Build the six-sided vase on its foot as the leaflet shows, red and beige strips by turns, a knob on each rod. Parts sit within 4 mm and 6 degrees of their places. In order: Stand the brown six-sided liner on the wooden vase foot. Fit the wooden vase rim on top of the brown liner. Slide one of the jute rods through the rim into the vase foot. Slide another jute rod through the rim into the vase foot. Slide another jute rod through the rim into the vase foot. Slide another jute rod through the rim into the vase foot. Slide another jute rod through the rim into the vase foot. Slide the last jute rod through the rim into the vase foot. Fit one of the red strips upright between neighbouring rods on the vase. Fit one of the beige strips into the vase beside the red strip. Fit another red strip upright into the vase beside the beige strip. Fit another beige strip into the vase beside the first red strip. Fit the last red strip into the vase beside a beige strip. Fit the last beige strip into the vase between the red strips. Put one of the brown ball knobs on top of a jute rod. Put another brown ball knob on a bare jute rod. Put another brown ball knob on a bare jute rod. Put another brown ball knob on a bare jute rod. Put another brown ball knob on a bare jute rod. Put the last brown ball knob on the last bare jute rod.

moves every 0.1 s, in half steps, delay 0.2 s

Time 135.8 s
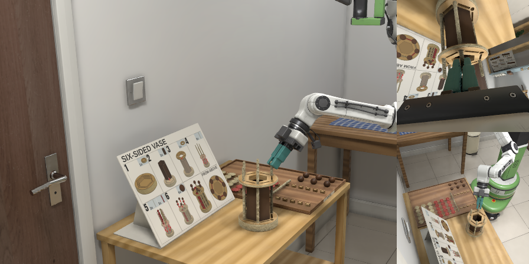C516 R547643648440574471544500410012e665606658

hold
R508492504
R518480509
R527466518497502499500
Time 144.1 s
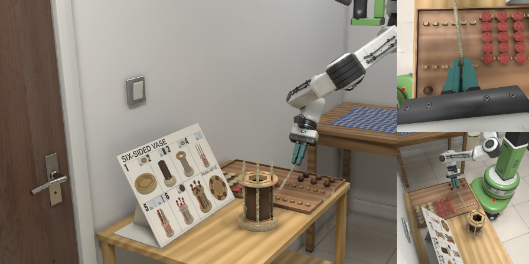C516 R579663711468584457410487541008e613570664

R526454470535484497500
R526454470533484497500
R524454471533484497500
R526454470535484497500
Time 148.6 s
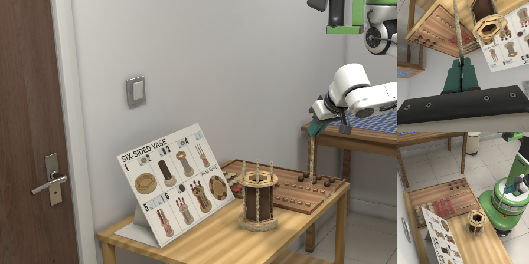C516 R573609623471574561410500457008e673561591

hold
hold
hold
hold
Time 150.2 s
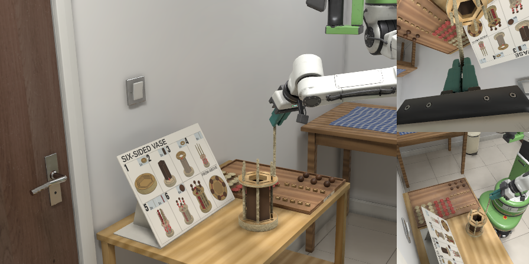C516 R547604635471574560410500456008e645558584

R498500501
hold
hold
hold
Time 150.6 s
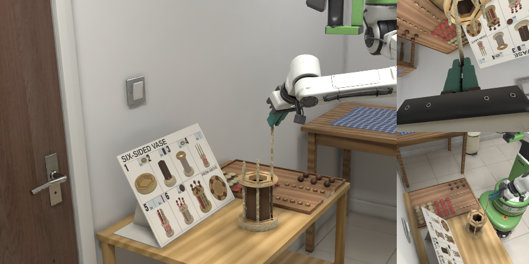C516 R546604636471574560410500456008e645558584

R500506500
R500512500
R501518502
R502520499
R502522499
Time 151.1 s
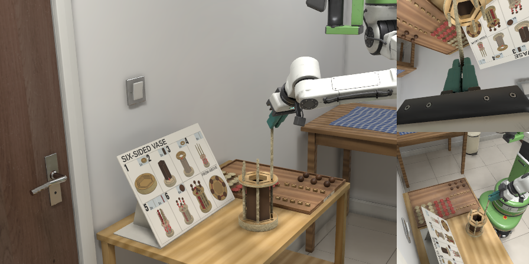C516 R546606636471574560410500456008e644560584

R500530500e501514502
R500548500e499526504
R500566500e500536506
R500578500e498544509
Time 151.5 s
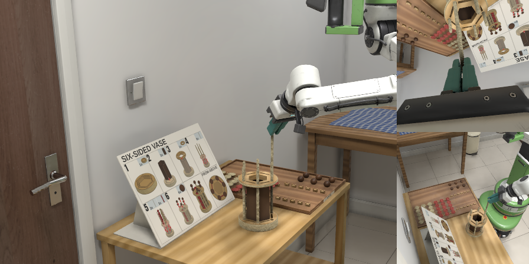C516 R546612636471574560410500456008e645562584

R500584500e497548511
R500580500e498548513
R500572500e499542513
R500554500e498530509
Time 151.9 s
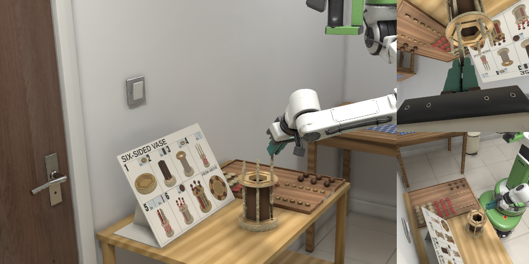C516 R546629636471574561410500457008e644571586

R502536499e498520507
R500524500e499512504
R500522500e499510504
R500520500
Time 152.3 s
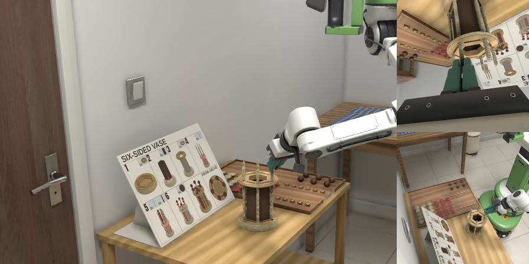C516 R546640636471574561410500456008e644579589

R500514500
R500508500
hold
hold
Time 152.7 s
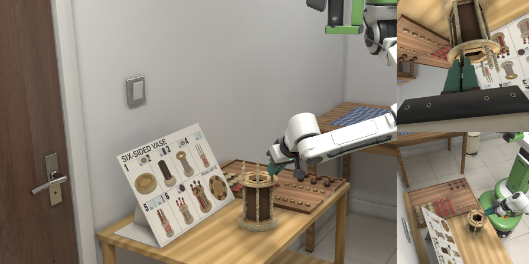C516 R546643636471574560410500456008e643581590

hold
hold
hold
R499500498
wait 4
R500500500500500500512
hold
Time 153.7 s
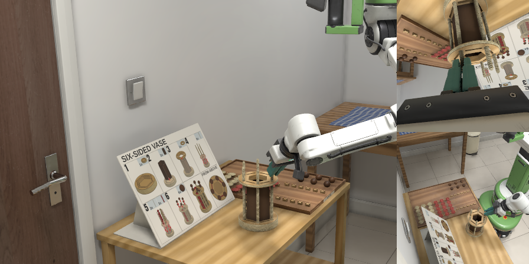C516 R546643635471574561410500456008e643581590

hold
hold
hold
hold
R503492495
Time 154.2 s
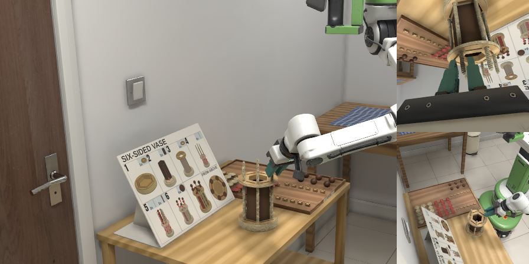C516 R546643635471574561410500456020e643581590

R510478483
R517458472500498500518
R522442467499494498500e532458487
R515446487500484494500
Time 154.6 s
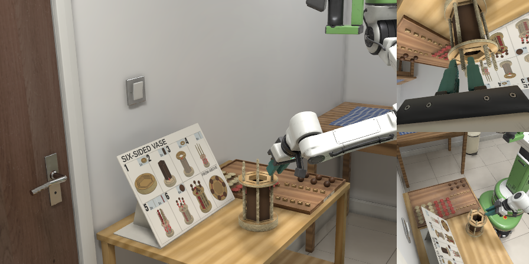C516 R547640633471574560410500456020e644580589

R503468524499474488500
R493488556499468484500
R492494565499464484500
R492496565500464485500e461448488
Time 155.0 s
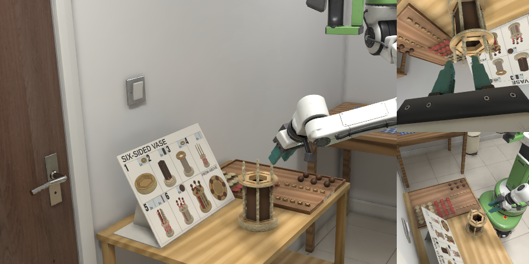C516 R549631636467577554419506441038e648570586

R492496565500464485500e449438488
R492496565499464484500e433432490
R492494565499464484500e420430496
R492494565499464484500
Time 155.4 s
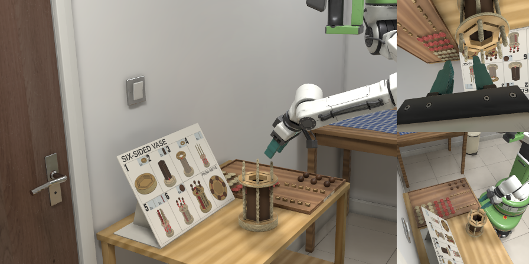C516 R547631648462581546436513424038e641561584

R492496565499464484500
R492496565499464484500
R492494565499464484500
R494498564499464484500
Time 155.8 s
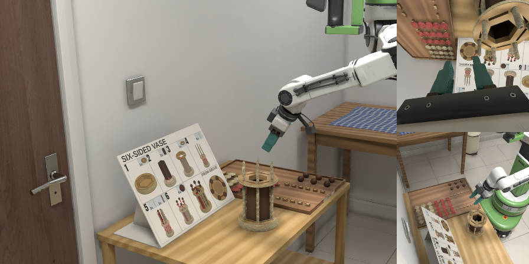C516 R545630663462586534463519409038e618548586

R497502561499462484500
R498508557499462484500
R502516556499464484500
R505526553499464484500
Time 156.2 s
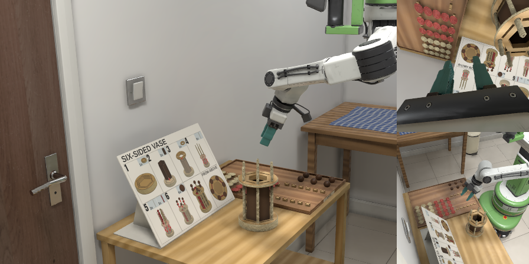C516 R544630676465591523491522403038e601554592

R508534548497464484500e430540547
R511542545497464484500
R514548542499464484500
R515552539499464484500
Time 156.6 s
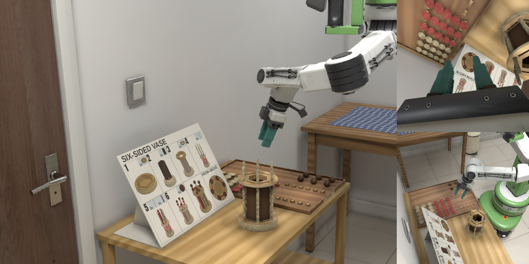C516 R545636686470594515516520403038e590561599

R515552539498466486500
R516554541498466486500
R515554539499464484500e473556551
R515552539499464484500e478554552
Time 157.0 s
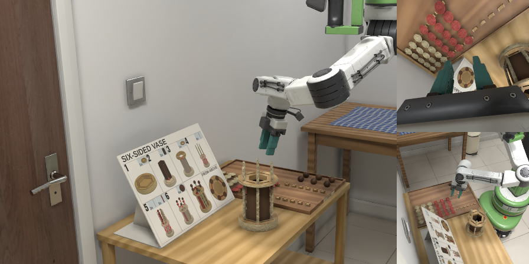C516 R549649696479598506546515412038e579577612

R516552541499464484500e484554553
R517554543500464485500
R516558541500466485500
R513562538498468486500
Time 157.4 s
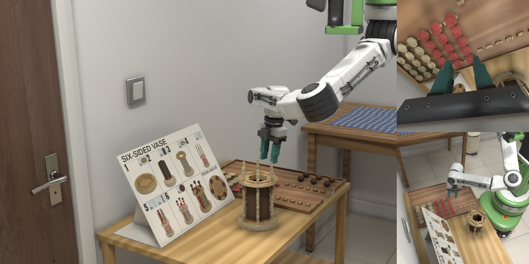C516 R552661704491600502569508428038e576588624

R511570532499472488500
R509566523500482492500e506540534
R505548511501492496500e505522517
R501526504
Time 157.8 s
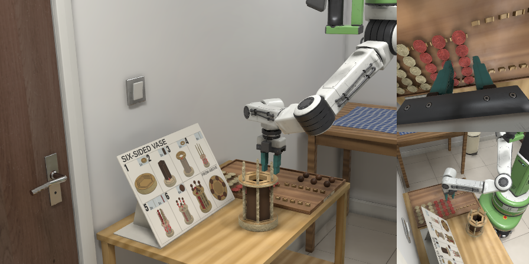C516 R555675711500600500582500443038e577600633

R501510502
R500502500
hold
hold
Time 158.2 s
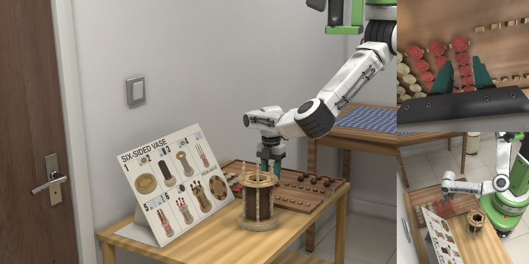C516 R555679712500600500583500444038e577601634

R500510500
R498520499
R499526498
R500526500
R500522500
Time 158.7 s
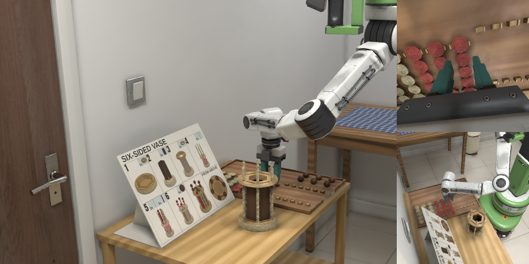C516 R554681712500600500583500444038e578603635

R500516500
R500510500
hold
hold
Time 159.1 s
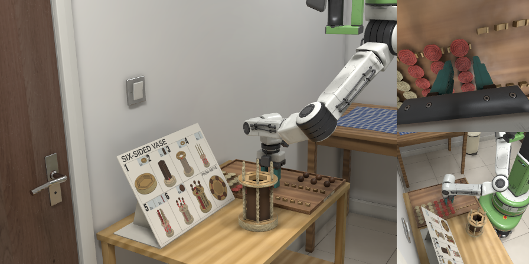C516 R555686711500600500583500444038e579604636

R500498500500500500497
hold
hold
hold
R502498499500500500497
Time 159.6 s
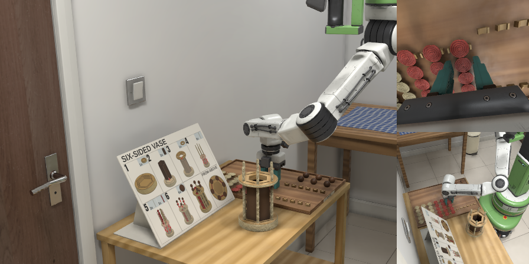C516 R554686712500600500583500444035e579604636

hold
R500500500500500500497
hold
R500498500
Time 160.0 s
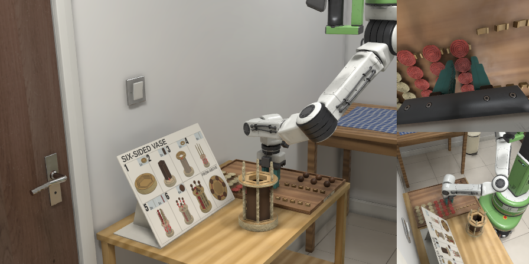C516 R555686711500600500583500444031e579604635

R500482500
R499462498e489482491
R497438490500494500500e488472481
R495420483500488500500e492466471
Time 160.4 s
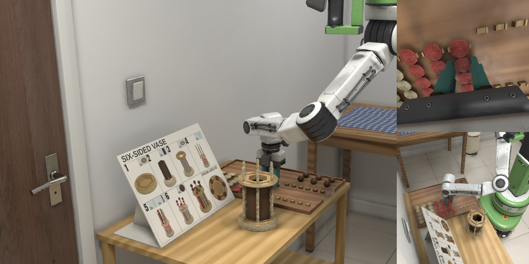C516 R555682711500600500583500444031e578603634

R493410469500480500500e500466463
R490408457500474500500e506466457
R486406452500470500500e510464455
R486406452500468500500e511464457
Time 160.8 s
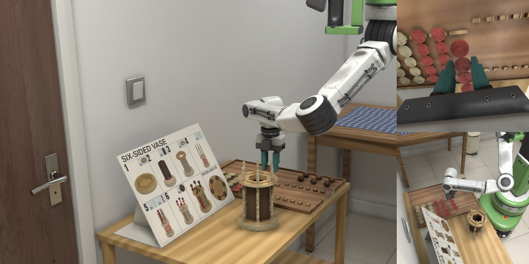C516 R553664705500600500590500456031e578595626

R487408448499468498500e513466459
R485412442499468498500e515464458
R483420432500466500500e524464454
R482434422500464500500e534468451
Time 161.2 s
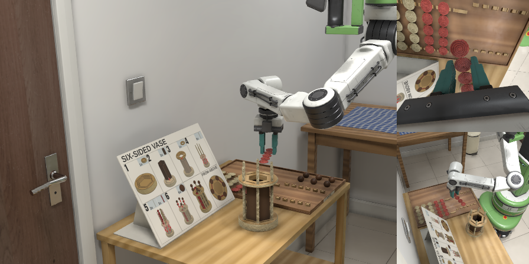C516 R550644694500600500598500478031e581588617

R478452410500464500500e543474448
R477466405499464498500e550480450
R477482398498466499500e554486455
R476494396498468501500e557490459
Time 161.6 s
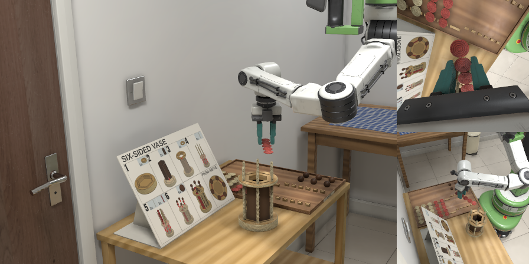C516 R545633676500600501600500505031e590582606

R476500395500468500500e554492464
R475500399500470500500e549492469
R478504409500472500500e541494478
R482508422498476501500
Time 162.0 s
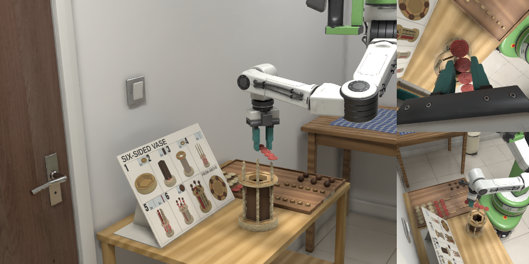C516 R540632653500600501596500528031e601580598

R489512447498484501500
R494512471500492500500
R496510487500496500500
R499504496
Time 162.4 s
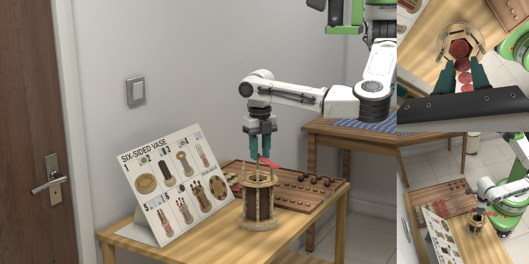C516 R537634641500600500592500540031e607580596

hold
hold
hold
R500514500
R498530501
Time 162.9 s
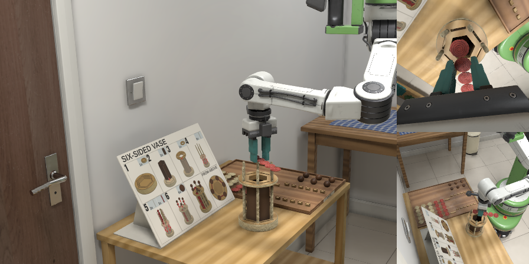C516 R537635641500600500591500541031e607581596

R500544500
R500550500
R500546500e504516505
R500536500
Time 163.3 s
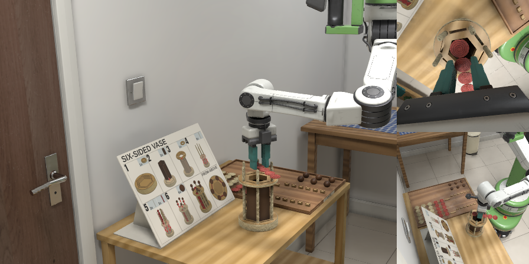C516 R537644641500600500591500540031e608585598

R500522500
R500516500500500500507
hold
R500502500
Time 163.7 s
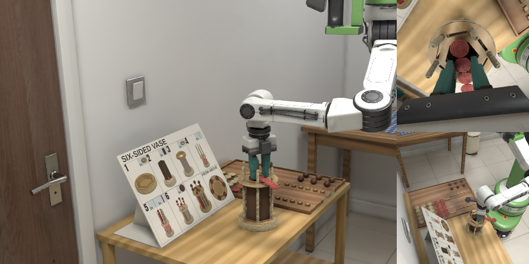C516 R537650641500600500591500540031e608587599

hold
R500496500
R500480500
R500460500
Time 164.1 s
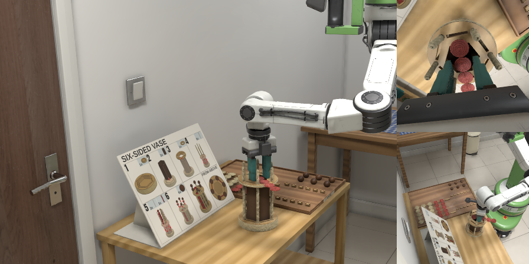C516 R537650641500600500591500540038e608588599

R502434499
R502420499501502502497e497458482
R504438491503512510500e519470480
R508468483507522517500e548494480
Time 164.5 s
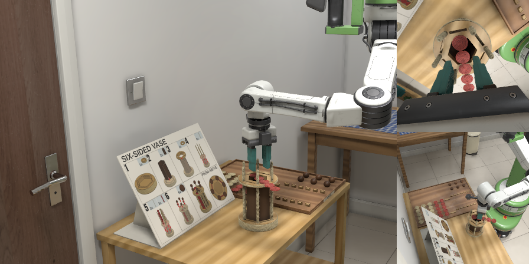C516 R537639641500600500591500540038e608584597

R510490478509526523500e567510481
R510498478509528523500
R510502478509530523497
R510502478510530522500
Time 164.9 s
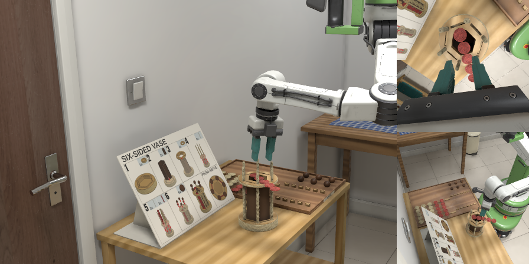C516 R539633636485599507596513523035e619582592

R510502478510528522497
R510502478509528523500
R510500478509530524497
R510500478509530524500
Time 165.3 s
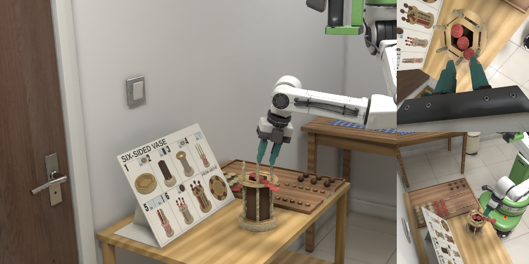C516 R541634632474595517596526506029e631586592

R510502478509528523497e556522513
R508502479509528523500e550522515
R508502477509528523497e542524517
R510502478509530523500
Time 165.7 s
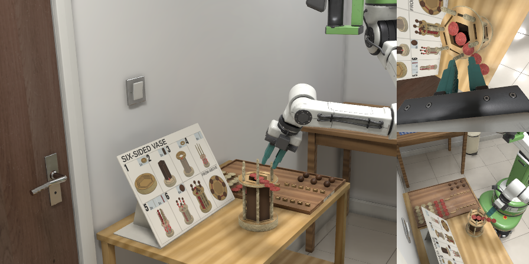C516 R543634627462587531588544486023e646593595

R510502478509530523500
R510502478509530524500
R510502478509528523500
R508502479509528523500
